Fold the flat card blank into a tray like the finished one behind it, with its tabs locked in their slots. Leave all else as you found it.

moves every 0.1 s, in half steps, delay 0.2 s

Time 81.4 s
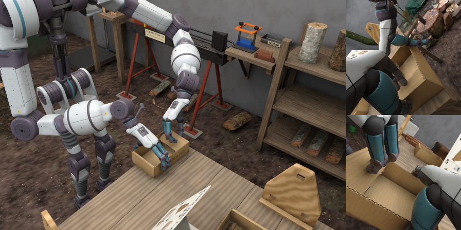C538 R484740478509599491572487432119t521461635i530656634m505652638e347718504 L510731500522594473567506574036t521470653i530411655m506415654e513661642

L496520505529500480500i501502500
L491520508525500479500i501503500
L488520508522500479500i500503500
L488518508520500482500i500504500
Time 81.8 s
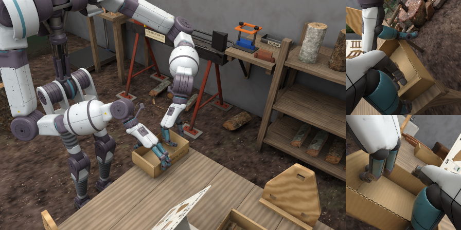C538 R483740478509599491572487432119t521461635i530656634m505652638e347718504 L509735502534594492567482572036t521469653i530412655m506415655e516661633

L492512506514500486500i500504500
L497506503508500491500
L500504503504500495500
Li500504499
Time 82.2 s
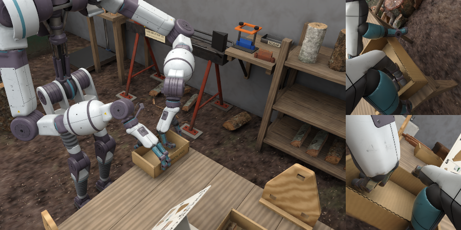C538 R483740478509599492572487432119t521461635i530656634m505652638e347718504 L508737503544590501564468570035t521469653i530413655m506415654e516662629

hold
Rt500503502i500492506
Lt500499500m500502500
Lt500495500i500502500m500505500
Lm500505500
Lt500496500m500501500
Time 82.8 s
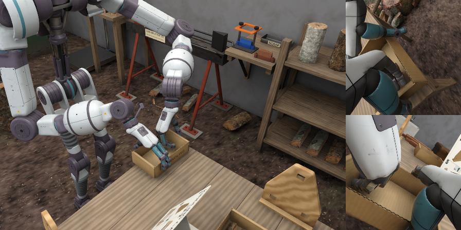C538 R484740478510599491572487432119t521461635i530656635m505652638e347718504 L508737503544590502564467570034t521469653i530414655m506416655e516662628

L504504501t500496500
Lm500500499
Lt500496500
Lt500496499i500506499m500503499
hold
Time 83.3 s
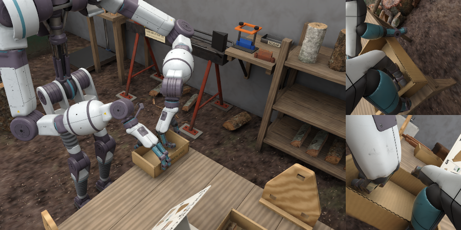C538 R484740478510599491572487432119t521461635i530656635m505652638e347718504 L508737503544590502564467570027t521462653i530414655m506417654e516662628

Li500507499
Lt500495498
Lt501494498i500507498m500503499
Lt501493498i500507498
Lt501492498i500508498m500503499
Lm500504499
Lt501491498i500509498
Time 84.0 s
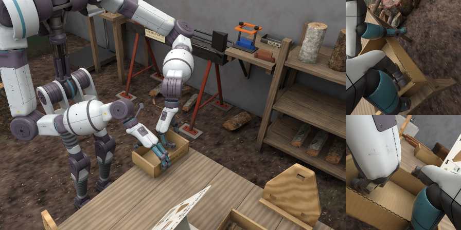C538 R484740478510599491573487432119t521461635i530656635m505652638e347718504 L508737503544590501564468570026t521462653i530415655m505418654e516662628

Lt501490498
Lt501489497i500510498
hold
Lt501488497i500511498m501505499
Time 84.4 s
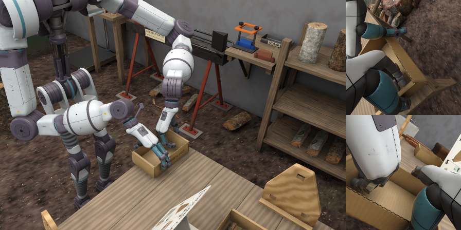C538 R484740478510599491573487432119t521461635i530656635m505652638e347718504 L508737503544590501564468570025t521462653i530415655m505418654e516662628

Rt501503502i499491505 Lt501487496i500512497
hold
Lt501485496i500512497m500506498
hold
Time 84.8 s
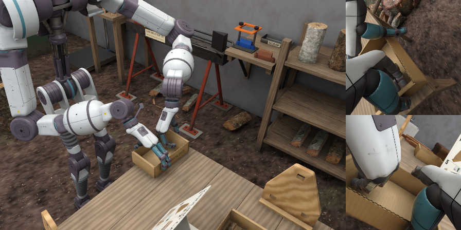C538 R484740478510599491573487432119t522461635i530656635m505652638e347718504 L508737503544590501564468570024t522461652i530416655m506418654e516662629

Lt501483495i500513497m500506498
Lt501482495i500514496m500507498
hold
Lt502481494i500515496m501507498
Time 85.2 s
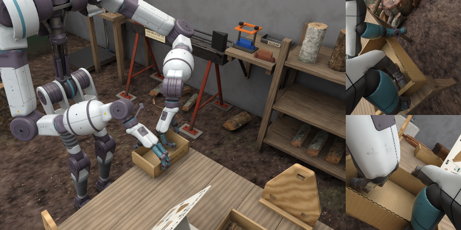C538 R484740478510599491573487433119t522461635i530656635m505652638e347718504 L508737504544590501564468570021t521460652i530417655m506419654e516662629

Lt502480494i500515496m501507498
hold
Lt502479493i499514496m500506498
Lt502478492i499513496
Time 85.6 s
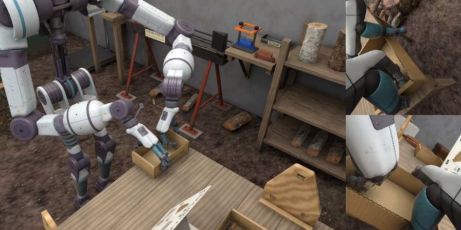C538 R484740478510599491573487433119t522461635i529656635m505652638e347718504 L508737504544590502564467570014t522457652i530422654m506424653e516662629

Lt503477492i499513496m500505499
Lt503476491i500512496m500504499
Lt503476491i500512496
Lt503475490i500512496m500504498
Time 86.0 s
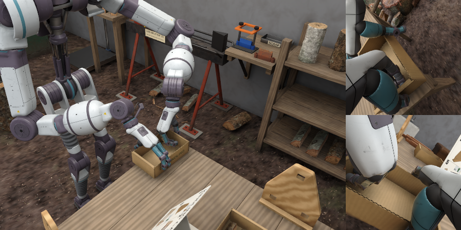C538 R484740478510599491573487433119t521461635i529656635m505652638e347718503 L509737504544590502563467570006t521454651i529427652m506428652e516662629

R500514500 L496502492m500504499
R503514493 L499502486
R507514482502498501500t499503502i501492505 L502502476
R513514472502496501500 L508502465500498500500
R517514463 L511502458
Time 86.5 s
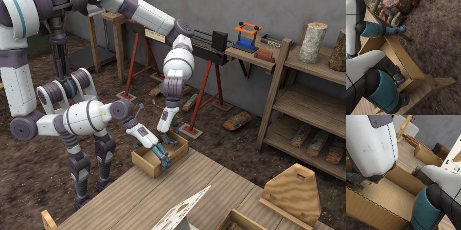C538 R484740476510599492573487433119t521461635i529655635m505652638e347718503 L509737503544590502564467570005t522454651i530428653m506429653e516662628

R519514464500496503500 L513502459502498501500t503475490
R515514469 L511502465
R510514482 L506502477500498500500
hold
